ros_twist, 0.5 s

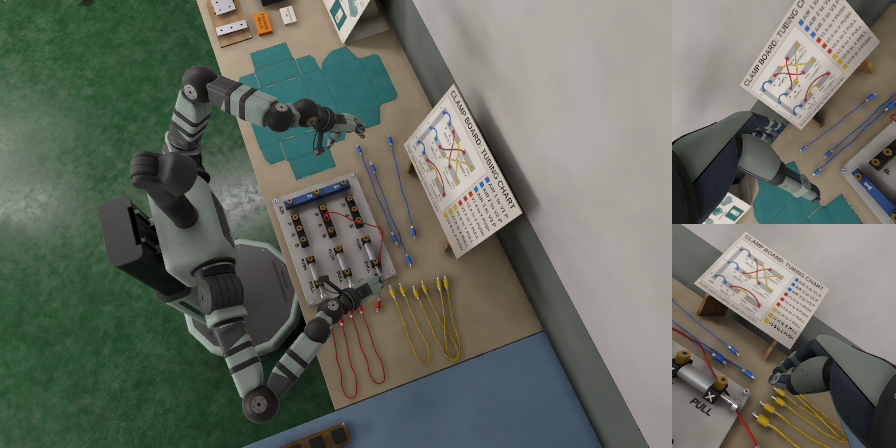R 487 -279 939, 42 34 -84, 90 -2 44, 0, tips 13 34 105, 14 46 106, 5 37 63, -8 34 56. L 528 67 1149, 0 0 -100, -100 0 0, 81, tips 13 10 103, 18 -89 104, 3 -89 105, -11 -90 102. Base. Camera 310 -603 2408, 8 33 -94, 94 -34 -4

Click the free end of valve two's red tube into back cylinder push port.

right_twist: {linear: {x: 0.000, y: 0.000, z: 0.000}, angular: {x: 0.00, y: 0.00, z: 0.00}}
right_gripper: {position: 0.000}
right_thumb: {thumb_x: 0.002, thumb_y: 0.029, thumb_z: -0.011}
right_index: {index_x: 0.003, index_y: -0.026, index_z: -0.012}
right_middle: {middle_x: 0.000, middle_y: 0.000, middle_z: -0.010}
right_ring: {ring_x: 0.000, ring_y: 0.000, ring_z: -0.007}
left_twist: {linear: {x: 0.000, y: 0.000, z: 0.000}, angular: {x: 0.00, y: 0.00, z: 0.00}}
left_gripper: {position: 0.063}
left_thumb: {thumb_x: 0.000, thumb_y: 0.000, thumb_z: 0.000}
left_index: {index_x: -0.009, index_y: 0.000, index_z: 0.000}
left_middle: {middle_x: 0.003, middle_y: 0.101, middle_z: -0.060}
left_ring: {ring_x: 0.003, ring_y: 0.107, ring_z: -0.052}
cmd_vel: {linear: {x: 0.000, y: 0.000}, angular: {z: 0.000}}
